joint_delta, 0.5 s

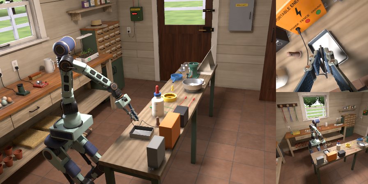R joints 46 9 70 130 126 -22 89, 498 129 151, 55 5 -83, -29 -92 -25, 13. Torso joints 227. Base. Camera 1196 -1373 1078, -37 84 -40, 92 37 -7

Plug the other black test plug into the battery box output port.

R288615427396395439549487 B500500500
